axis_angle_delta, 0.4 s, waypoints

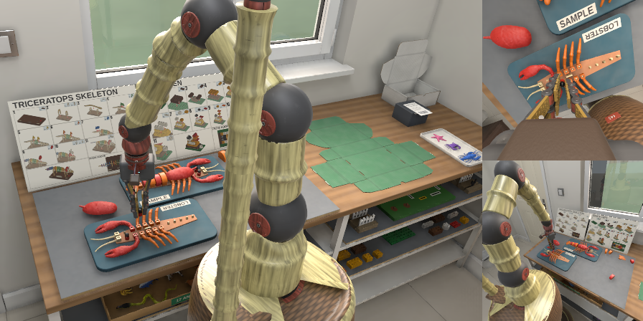R 485 49 112, 0 -1 -100, -58 -82 1, 10. Base. Camera -407 604 1000, 56 -61 -56, -69 -72 9

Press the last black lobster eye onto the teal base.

position: 1.3 4.7 -0.9; rotation: 0.99 -0.14 0.01 0.9; gripper: 0.0
base: 0.0 0.0 0.0
